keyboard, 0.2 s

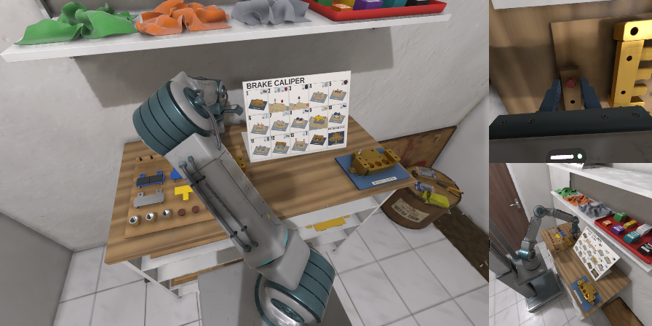R -104 553 594, 0 100 0, 24 0 -97, 32. Base. Head -15 49. Camera 610, 0 75 66, 100 0 0

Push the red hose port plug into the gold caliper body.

> f5
